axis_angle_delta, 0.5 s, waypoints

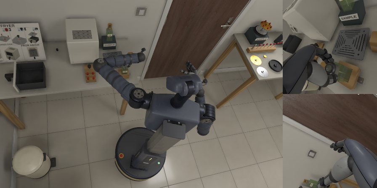R 466 -96 1172, 44 89 10, 90 -43 -11, 96, tips 15 -12 123, 21 106 124, 4 106 125, -13 107 122, -28 104 102. L 482 345 1000, 0 0 -100, -32 -95 -1, 35, tips 15 -22 125, 24 -71 126, 7 -73 126, -10 -40 66, -22 -39 59. Base. Camera -513 317 2351, 49 -9 -87, 15 -97 18

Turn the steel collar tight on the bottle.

right position: -0.1 0.0 0.0
left position: -0.1 0.0 -0.1; rotation: 0.00 0.01 -1.00 33.8; gripper: 1.8; thumb: 0.0 -1.2 -0.3; index: -0.1 0.6 -0.2; middle: -0.1 0.8 -0.3; ring: 0.0 0.0 -0.5; little: 0.1 0.0 -0.3
base: 0.0 0.0 0.0
